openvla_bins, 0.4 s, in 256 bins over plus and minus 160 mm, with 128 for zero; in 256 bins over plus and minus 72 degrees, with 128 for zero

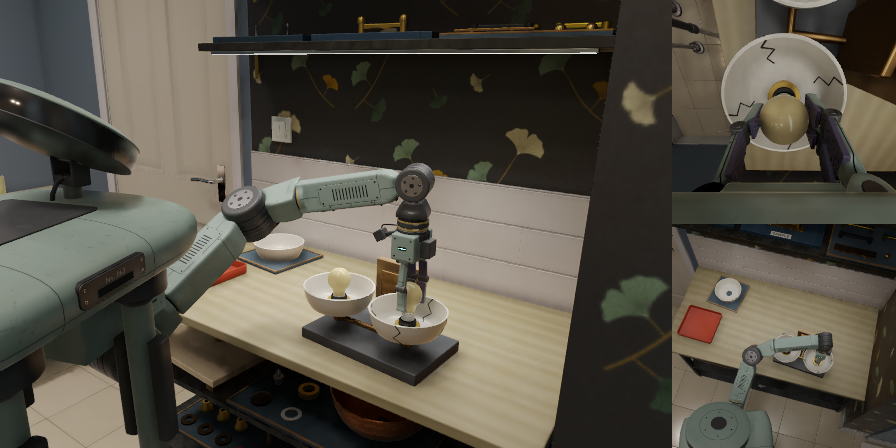R 151 154 1094, -1 96 29, 56 -23 79, 51. Base. Camera 1455, 1 -96 -29

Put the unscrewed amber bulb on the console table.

130 100 118 127 159 137 101 128 128 128
